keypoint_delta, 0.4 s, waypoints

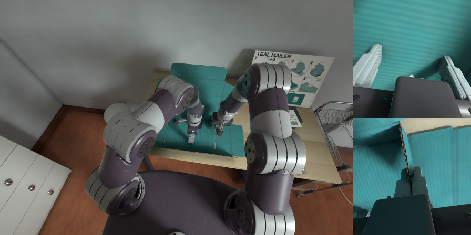R 225 740 434, 3 98 18, 99 0 -13, 7. L 83 779 412, 0 100 0, -13 0 -99, 94. Base. Camera 1534, 0 83 55, 100 0 0

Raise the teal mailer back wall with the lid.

R498523487506500496493500498 L499507500500500493500502502
